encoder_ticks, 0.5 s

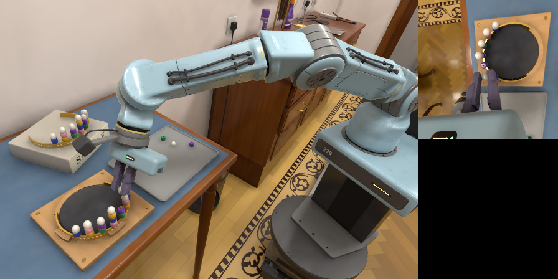R joints 4 67 -27 44 -110 -69 -44, 823 -115 883, 40 23 -89, 48 -88 -1, 12. Torso joints 476. Camera 905 257 1289, -49 -62 -61, -83 55 10
2098,2811,1742,2547,802,1265,1546,12,476

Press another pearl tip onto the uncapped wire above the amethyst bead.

2097,2825,1742,2526,802,1265,1557,7,476
